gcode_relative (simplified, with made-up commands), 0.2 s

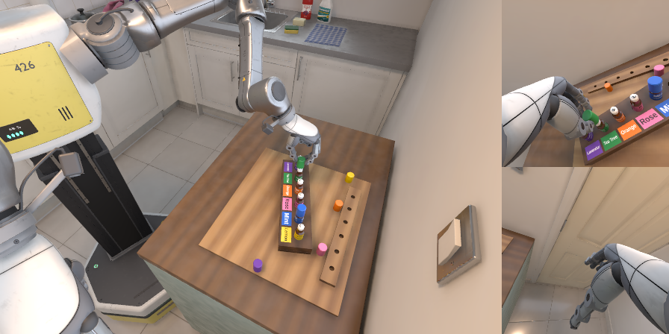R 660 -26 327, 0 0 -100, 100 0 0, 104, tips 9 -10 133, 25 112 135, 7 113 135, -11 113 131. L 513 546 139, 2 1 -100, -73 -68 -2, 15, tips 16 -34 134, 26 -68 135, 6 -64 135, -11 -47 60. Base. Camera 843 67 699, -52 44 -73, 64 77 0

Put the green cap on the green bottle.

T2 G91 G1 X-0.5 Y1.7 Z-8.7 A0.0 B0.0 C0.0 S0.1
